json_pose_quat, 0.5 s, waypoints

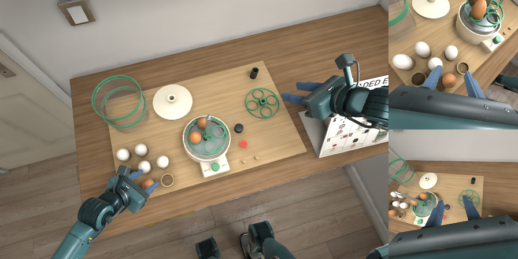R 518 -198 1158, 67 26 -69, 36 -93 0, 44. L 443 261 963, 37 -49 -79, -79 -61 0, 55. Base. Camera 293 134 1682, 35 -8 -93, -28 -96 -2
{"right": {"position": [0.518, -0.198, 1.158], "rotation": [0.074, -0.904, -0.170, -0.384], "gripper": 0.044}, "left": {"position": [0.443, 0.261, 0.963], "rotation": [0.144, 0.849, -0.417, 0.291], "gripper": 0.055}, "base": [0.000, 0.000, 0.000]}

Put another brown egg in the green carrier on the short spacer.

{"left": {"position": [0.436, 0.273, 0.958], "rotation": [0.137, 0.856, -0.401, 0.297]}}
